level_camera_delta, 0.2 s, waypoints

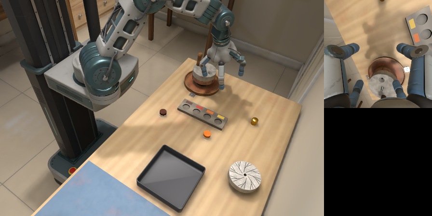R 282 663 812, 25 96 7, -95 23 20, 122, tips 0 -71 157, 71 0 158, 0 70 157, -70 0 158. Base. Camera 791, 4 74 67, 100 -5 0

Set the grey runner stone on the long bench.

R462508548493491521501t500500500i500500500m500500500r500500500
